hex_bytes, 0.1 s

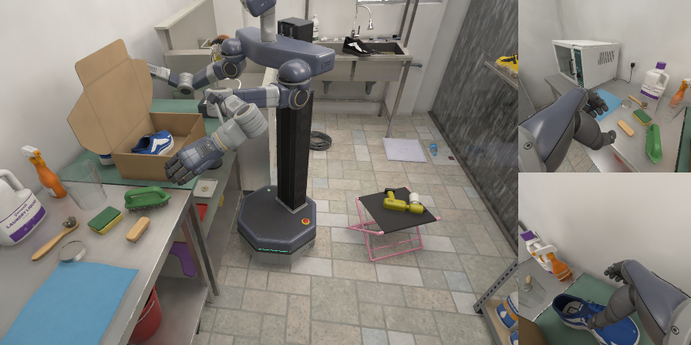R -742 552 1194, 11 66 -74, -99 -3 -17, 91, tips 15 -7 124, 21 100 125, 4 100 126, -13 100 121, -27 96 106. L -241 474 607, -62 73 28, 59 20 78, 41, tips 15 -19 124, 21 -75 125, 4 -75 125, -12 -75 122, -27 -77 109. Base. Camera 1616, -3 64 77, 100 5 0

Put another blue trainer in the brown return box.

7EC80189E8868188090C5800800800800800800800800800800800800800800800800800800800800800925800800800800800800800800800800800800800800800800800800
